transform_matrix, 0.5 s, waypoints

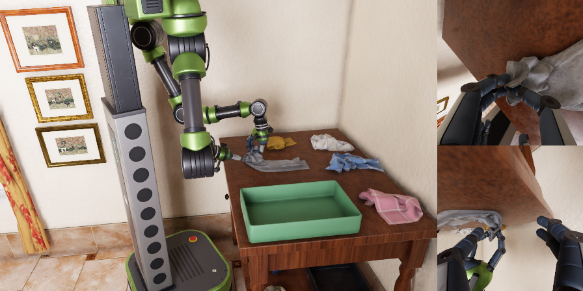R 319 -64 824, 69 46 -56, -55 83 1, 89, tips 0 -54 146, 12 52 147, -12 53 147. L 441 -48 818, -10 46 -88, 18 -87 -47, 0, tips 0 5 141, 12 -8 144, -12 -8 144. Base. Camera -327 -1252 1542, 39 81 -43, 89 -46 -5
right matrix: -0.472 -0.550 0.689 0.319 -0.306 0.835 0.457 -0.064 -0.827 0.005 -0.563 0.824; gripper: 0.089; thumb: 0.000 -0.054 0.146; index: 0.012 0.052 0.147; middle: -0.012 0.053 0.147
left matrix: 0.980 0.177 -0.096 0.441 0.201 -0.865 0.459 -0.048 -0.002 -0.469 -0.883 0.818; gripper: 0.000; thumb: 0.000 0.005 0.141; index: 0.012 -0.008 0.144; middle: -0.012 -0.008 0.144
base: 0.000 0.000 0.000

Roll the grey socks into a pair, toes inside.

right matrix: -0.472 -0.550 0.689 0.319 -0.306 0.835 0.457 -0.064 -0.827 0.004 -0.563 0.824; gripper: 0.090; index: 0.012 0.053 0.147
left matrix: 0.980 0.150 -0.134 0.445 0.201 -0.722 0.662 -0.063 0.002 -0.675 -0.738 0.819; thumb: 0.000 -0.014 0.129; index: 0.012 0.010 0.135; middle: -0.012 0.011 0.134
